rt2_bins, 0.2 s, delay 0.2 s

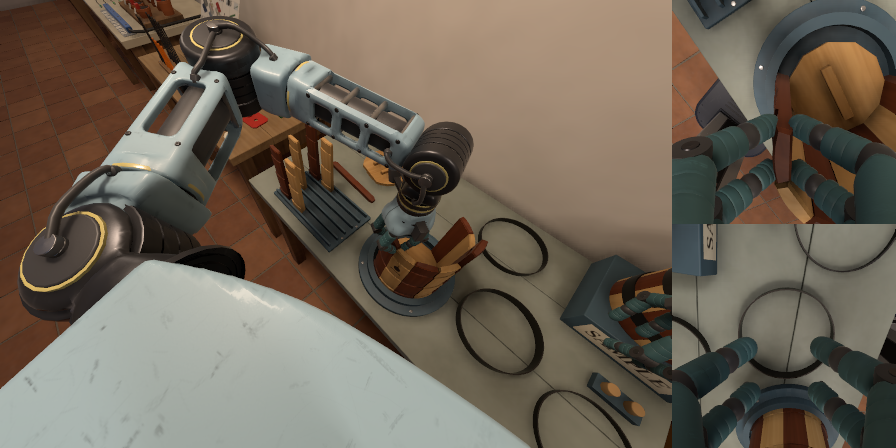R 370 -340 241, 0 0 -100, -99 13 0, 35, tips 19 -26 131, 19 26 131, -19 26 131, -19 -26 131. L 351 39 210, -1 1 -100, 69 -72 -1, 4, tips 19 10 128, 19 -10 129, -19 -11 129, -19 10 129. Base. Head 32 59. Camera 110 34 628, 43 27 -86, 52 -85 0

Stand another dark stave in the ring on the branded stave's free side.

0 128 128 128 128 128 128 173 128 128 128 128 128 128 128 128 128 128 128 128 128 128 128 128 128 128 222 128 129 128 128 127 128 128 127 128 128 129 128 128 128 128 128 128
